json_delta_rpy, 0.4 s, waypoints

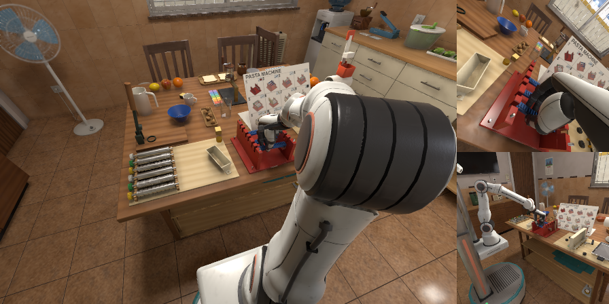R 540 -210 99, -2 -3 -100, 100 -5 -2, 15, tips 20 48 176, 33 84 178, 8 84 178, -14 61 79, -31 60 72. Base. Head -18 46. Camera 18 131 675, 66 -21 -72, -30 -95 0

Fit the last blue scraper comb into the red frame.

{"arm": {"position": {"x": -2.9, "y": -0.3, "z": -11.8}, "rotation": {"roll": 0.4, "pitch": -0.2, "yaw": 6.2}, "grip": 0.00, "thumb": {"thumb_x": 0.5, "thumb_y": 16.0, "thumb_z": -4.9}, "index": {"index_x": -1.3, "index_y": -7.3, "index_z": -2.5}, "middle": {"middle_x": -0.4, "middle_y": -8.1, "middle_z": -3.3}, "ring": {"ring_x": -0.2, "ring_y": 0.4, "ring_z": -0.3}, "little": {"little_x": 0.5, "little_y": 0.0, "little_z": 0.1}}, "base": {"forward": -0.1, "left": -0.1, "turn_left": 0.0}, "head": {"pan": 0.1, "tilt": 0.0}}
